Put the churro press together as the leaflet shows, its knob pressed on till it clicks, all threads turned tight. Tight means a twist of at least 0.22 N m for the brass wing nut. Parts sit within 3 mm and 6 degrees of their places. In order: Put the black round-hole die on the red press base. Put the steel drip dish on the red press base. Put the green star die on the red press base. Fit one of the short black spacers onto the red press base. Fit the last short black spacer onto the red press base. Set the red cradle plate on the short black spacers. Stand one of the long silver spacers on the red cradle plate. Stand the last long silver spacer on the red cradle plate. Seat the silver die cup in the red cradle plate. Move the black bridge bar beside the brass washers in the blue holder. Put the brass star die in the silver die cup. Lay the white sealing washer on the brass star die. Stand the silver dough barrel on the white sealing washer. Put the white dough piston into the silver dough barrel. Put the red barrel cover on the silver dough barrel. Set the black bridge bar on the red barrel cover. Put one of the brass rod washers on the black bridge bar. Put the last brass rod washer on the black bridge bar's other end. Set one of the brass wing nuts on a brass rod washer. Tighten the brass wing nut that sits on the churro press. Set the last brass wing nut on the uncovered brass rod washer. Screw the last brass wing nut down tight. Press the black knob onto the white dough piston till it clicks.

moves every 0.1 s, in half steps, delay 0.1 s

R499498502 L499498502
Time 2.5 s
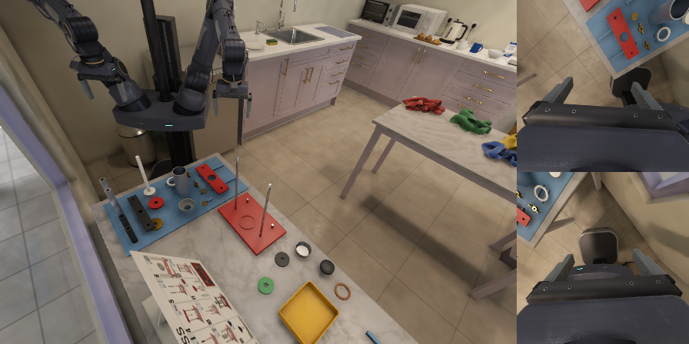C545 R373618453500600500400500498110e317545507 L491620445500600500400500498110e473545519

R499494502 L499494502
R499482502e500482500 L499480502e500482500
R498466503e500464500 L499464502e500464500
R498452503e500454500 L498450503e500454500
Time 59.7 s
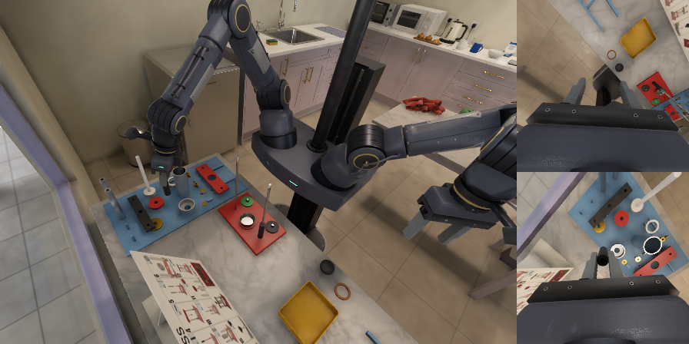C545 R449632369479598499496500600019e494531430 L602602307500600500401500513063e662554356

R586438526
R583440524
R584438527
R584440527
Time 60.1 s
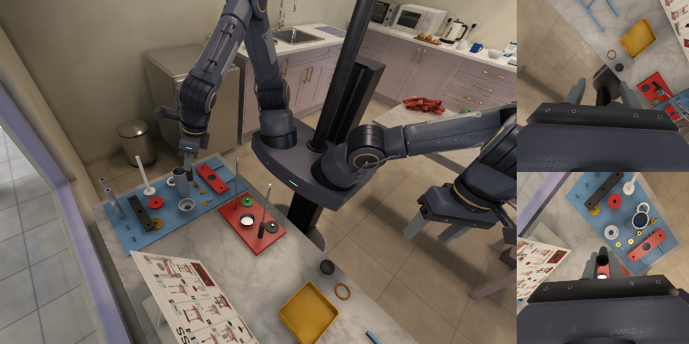C545 R467619374479598499496500600019e503523441 L602602307500600500401500513063e662554356

R586438526
R582440526
R579442524
R571448521
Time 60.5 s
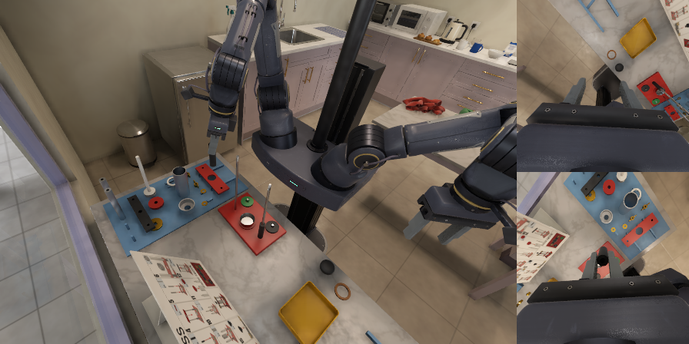C545 R485606379479598499496500600019e510520453 L602602307500600500401500513063e662554356

R551462515
R531476510
R513490505
hold
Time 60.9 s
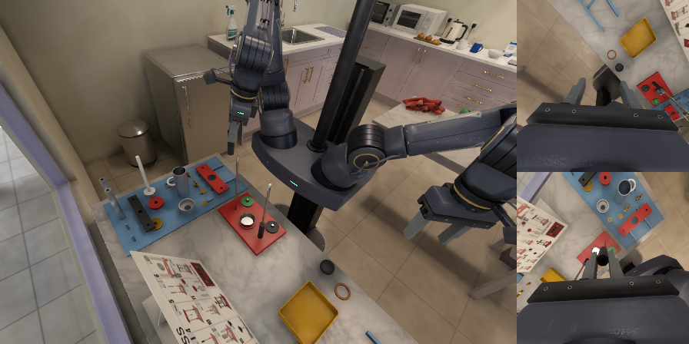C545 R495599382479598499496500600019e511519457 L602602307500600500401500513063e662554356

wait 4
R500500504
hold
hold
R498498503
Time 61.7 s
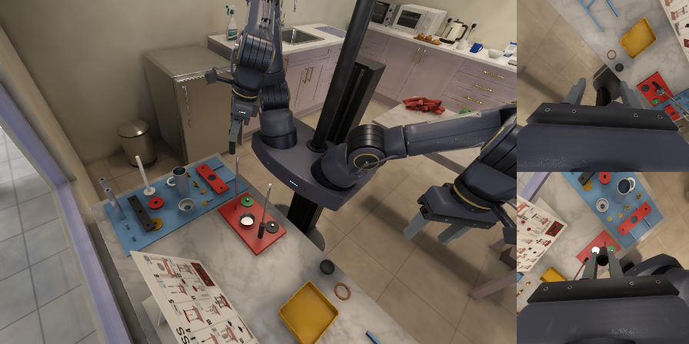C545 R495599382479598499496500600019e511519457 L602602307500600500401500513063e662554356

hold
R500500504
R509502505
R517504507
R521508507
R518514508
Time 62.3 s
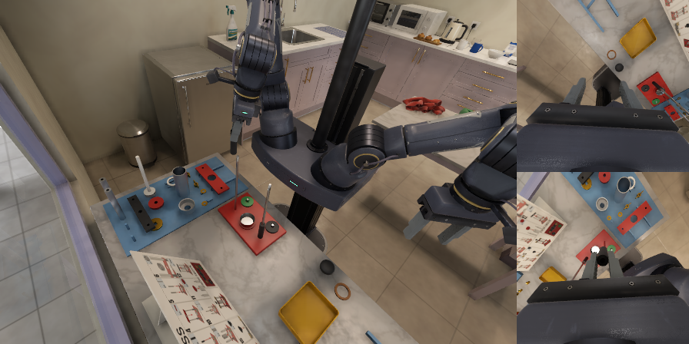C545 R497600382479598499496500600019e512519458 L602602307500600500401500513063e662554356

R512514507
R505512503
R499508502
R498508503
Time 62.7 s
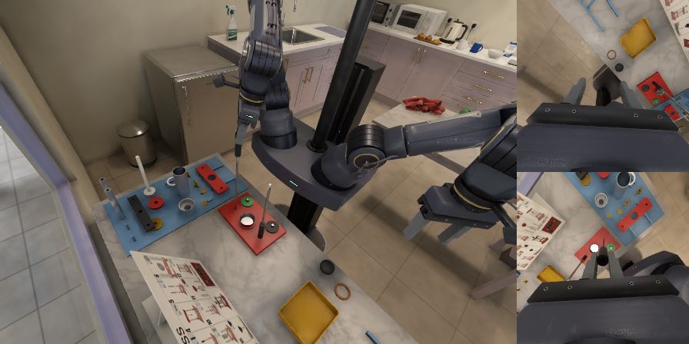C545 R500603383479598499496500600019e512519457 L602602307500600500401500513063e662554356

hold
hold
hold
R501510503500500500508
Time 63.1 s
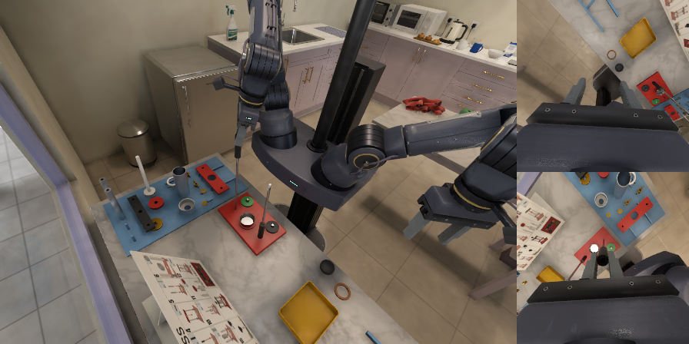C545 R499604383479598499496500600019e512519457 L602602307500600500401500513063e662554356

R501524503
R499546502500500504500
R499562502499500511500
R499564502497500521508
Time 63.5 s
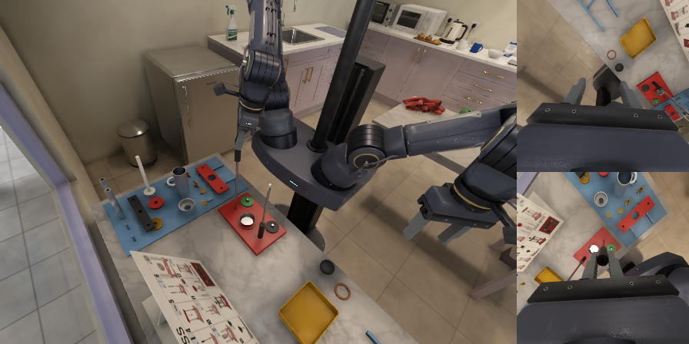C545 R499611383477597500496500600019e512519452 L602602307500600500401500513063e662554356

R496560503497500530500
R498556503497500533500
R498554503498500536500
R499556502498500536500
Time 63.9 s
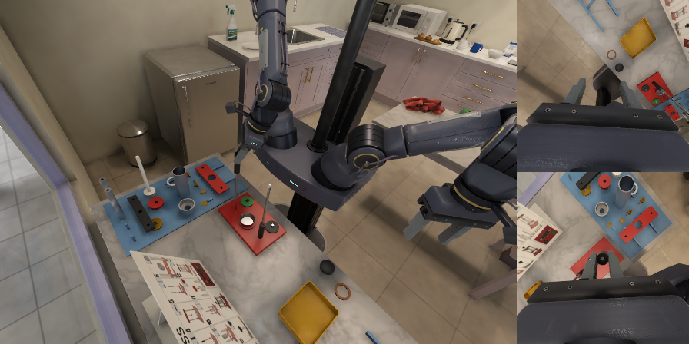C545 R499624383457590498496500600019e519520440 L602602307500600500401500513063e662554356

R499560502497500533500
R498572503499500522500
R498582503499500511500
R498590503
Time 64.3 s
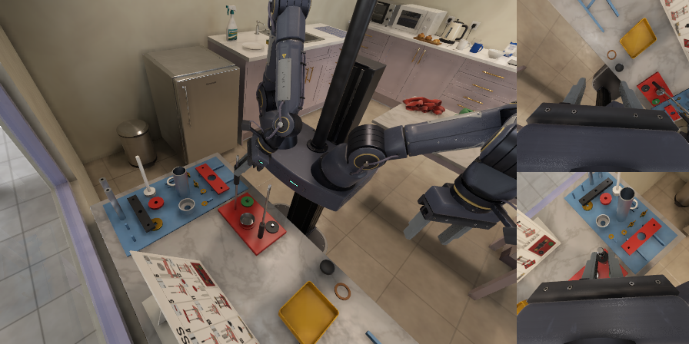C545 R499639383439579498496500600019e532526421 L602602307500600500401500513063e662554356

R501592503
R501592503e536562415
R502590501
R501582503
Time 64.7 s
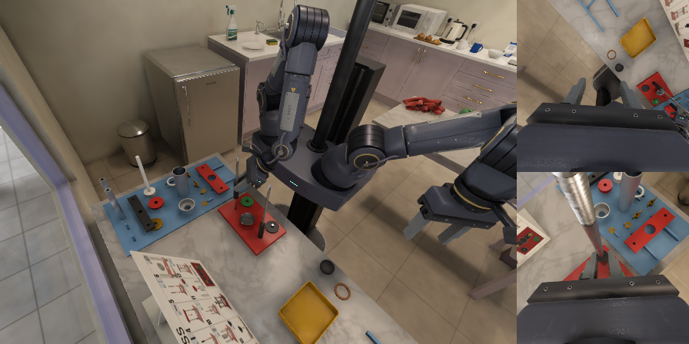C545 R498659383438579498496500600018e541540402 L602602307500600500401500513063e662554356

R501566503500500500508
R501544503
R501526503498500499520
hold
